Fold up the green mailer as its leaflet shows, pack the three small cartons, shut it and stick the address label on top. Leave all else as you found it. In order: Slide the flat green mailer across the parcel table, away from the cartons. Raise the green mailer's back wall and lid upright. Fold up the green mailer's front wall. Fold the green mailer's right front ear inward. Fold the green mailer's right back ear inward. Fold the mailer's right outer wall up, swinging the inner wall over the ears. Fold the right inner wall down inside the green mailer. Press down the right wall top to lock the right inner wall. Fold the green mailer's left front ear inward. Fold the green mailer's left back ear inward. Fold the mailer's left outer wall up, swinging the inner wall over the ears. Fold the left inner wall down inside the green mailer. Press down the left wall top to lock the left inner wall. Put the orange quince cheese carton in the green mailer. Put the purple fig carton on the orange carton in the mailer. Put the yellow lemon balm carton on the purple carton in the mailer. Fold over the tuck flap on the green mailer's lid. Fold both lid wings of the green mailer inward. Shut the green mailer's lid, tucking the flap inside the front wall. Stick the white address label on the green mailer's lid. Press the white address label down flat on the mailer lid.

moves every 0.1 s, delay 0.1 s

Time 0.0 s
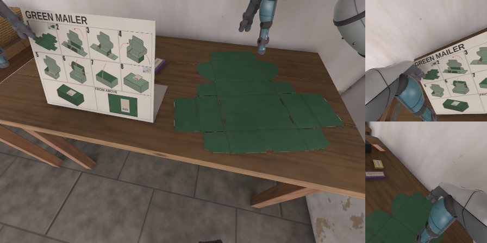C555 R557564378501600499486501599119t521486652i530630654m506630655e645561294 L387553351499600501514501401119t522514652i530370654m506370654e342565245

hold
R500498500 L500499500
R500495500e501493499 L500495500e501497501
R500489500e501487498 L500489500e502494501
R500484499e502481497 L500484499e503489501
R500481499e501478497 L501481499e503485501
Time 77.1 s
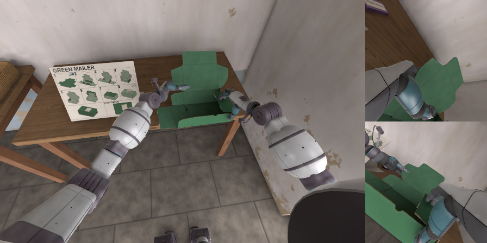C555 R560663387477591534471461587100t521497653i530619655m506617654e626634243 L501653424594510531532457416072t521487653i530394654m506397654e419638277

Rm502500501 Li500508500
R499504500500500500500t500501500i500499500
R500503499502501502500 Li500508500
R501502498504502503500m500500501 L501499500500501500500
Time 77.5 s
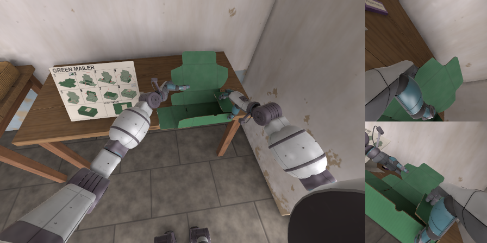C555 R560663387477591535472459587100t521497653i530619655m507617655e625635241 L501653424595510531532457416070t521487653i530397654m506397654e419638277

R502500498506502504500i500498500m500500501 L501498499500501501500
R503499498506503504500 L500498498501502502500i500503500
R504499498506503504500m499501499 L500498497502503502500i500501500
R503499498506504503500t500502500 L499498496502504502500i500499500
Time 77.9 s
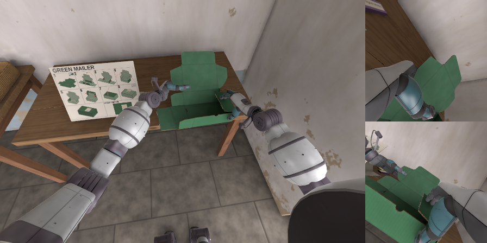C555 R560662386473586543478451584101t521497653i530619655m507618656e622637235 L501652423595512529531458415068t521487653i530402654m506397654e417637277

R504499498506504503500 L498498495502504502500i500498501
R502499498504503502500 L498497494503505503500i499497501
Rt500502500 L499497493503506504500i499497500
R500500501 L500498496502504503500i500498500
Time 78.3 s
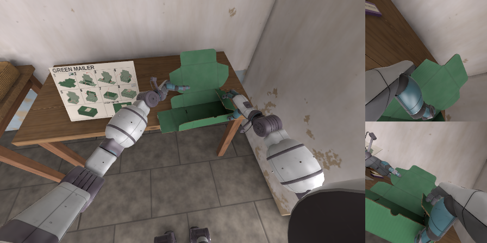C555 R562661386472582550483444581100t522498653i530618655m506618654e618640230 L501651421596514523527462411069t521487653i530399655m506397654e413635278

Ri500498500 L499500499i500498499
hold
Li500499500
R500501500499499500500t500502500i500499500m500498500 L501501499
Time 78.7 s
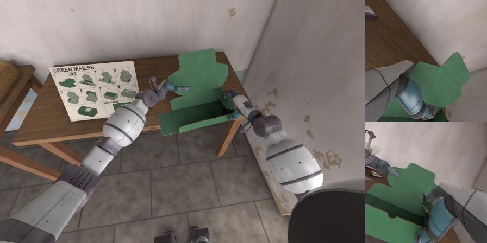C555 R562661386472582550483444581100t522498653i530618654m506618654e618640230 L501651420596516521526464410070t521487653i529397654m506397654e412635278

R498502502497496499500m500495500 L501502495499495499500
R498503504494492497500 L502503491499489498500
R498504505493490496500t500503500i500498500m499500500 L503504488499486498500
R498505505493489496500t500508501i500495501m500501500 L502504488499487498500
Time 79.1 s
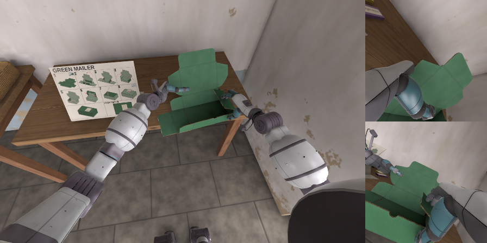C555 R561663387471586543474450583096t522499653i530618654m506614654e628632238 L501652417594514532535462414070t521487653i529397655m506397654e418642270

R497505504493491496500t500509501i500494501m500499500 L502501489500493500500
R497504504494492496500i500494501 L501498489502501503500
R496504503495493496500 L501494489504507506500i501501499
R496504503495494496500t500505500i500495500 L501495487506511508500e462484509
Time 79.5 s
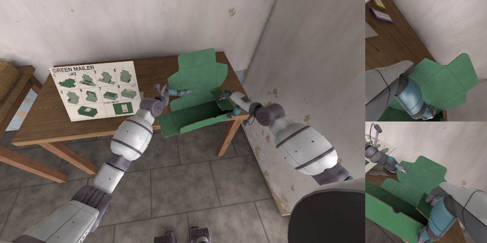C555 R560664388471590533462458582090t522504654i530615655m505615654e637623248 L502651413593517534538466414070t521487653i530397655m506397654e419645265

R497504502497496497500 L503496484507513509500
Rt499506500i500496500m501497500 L503496483508514510500
Rt499507500i500496500m501495500 L504497482508515510500
Rt499508500i500495500 L503497482509515510500
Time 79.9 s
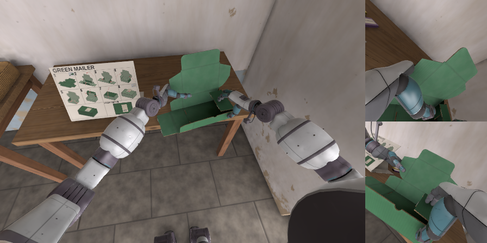C555 R559665388472591530459460582085t522508653i530611655m506615654e639621251 L503650405595526519525480405070t521487653i530397654m506397654e404637269

Rt500509500i500495500m500494500 L503500482509514510500i499500501
Rt500506500m500494500 L503501483509514509500
R500501500499500500500t500504500m500494500 L503501485509513508500
Rt500502500m500494500 L502502488507510507500
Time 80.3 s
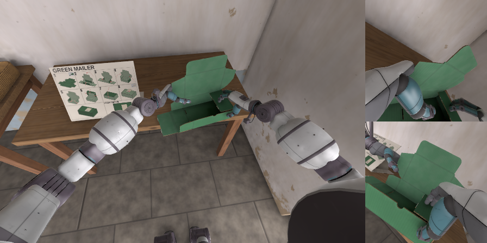C555 R559665388472591530458461582077t521512653i530606655m506612654e639620251 L504650398593537506509495401070t521487653i530396655m506396654e391627274

Rt500501500 L502502490505507504500e487487507
Ri500501500 L502502493502504502500e492492504
Rt500501500m500497500 L502501497501502501500
R500501500t501500500 L502500499
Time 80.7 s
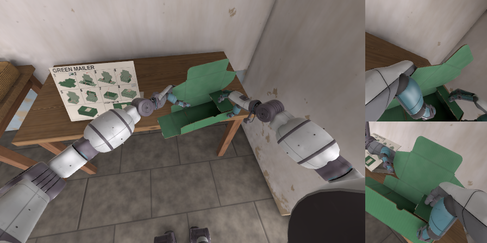C555 R559665388472591530458461582077t521511653i530606655m506610654e639620251 L505651395591541502502500400071t521487653i529396655m506397654e388624276

Ri500501500
Li501502500
R500501500498499500500i500501500
R502497501493496499500t500497500i500503500m500500501
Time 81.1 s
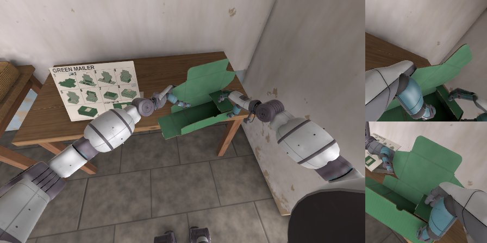C555 R559665388472592529458461582078t521510653i530607655m506610654e640620252 L505651395591541502502500400070t521487653i530397655m506397654e388623276

R504493502487493497500t500492500i500508500m500504500
R506490503483491496500t500489500i500510500m500507500
R505491502482489496500t500490500i500508500m500508500
R505491503484488494500t500494500m500507500 Li500501499
